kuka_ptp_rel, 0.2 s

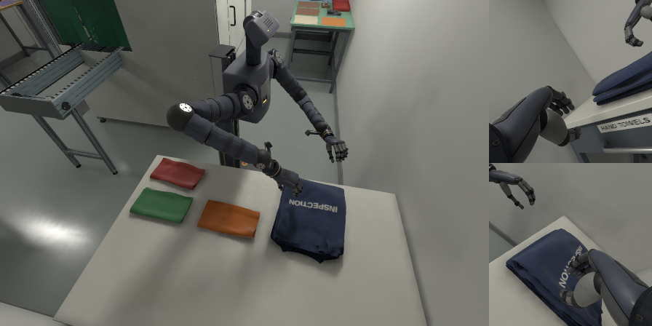R joints 35 119 -57 129 97 -19 1, 377 -420 953, 8 2 -100, 96 26 9, 36, tips 15 22 124, 21 72 125, 4 72 125, -12 72 122, -28 75 109. L joints 34 24 -61 93 -21 1 67, 547 -93 869, 41 -70 -58, -38 45 -81, 36, tips 15 -21 124, 21 -72 125, 4 -72 126, -12 -73 121, -28 -75 109. Torso joints 660. Base. Camera 431 -1014 1767, -26 61 -75, 92 38 -1

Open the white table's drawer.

R: PTP_REL {A1 -0.11, A2 -0.03, A3 -0.12, A4 0.01, A5 -0.25, A6 0.20, A7 0.15}
R: GRIP(35.3)
L: PTP_REL {A1 -3.78, A2 -2.34, A3 2.61, A4 -5.73, A5 -6.93, A6 10.38, A7 0.24}
L: GRIP(36.0)
SET_torso({t1 1.1})
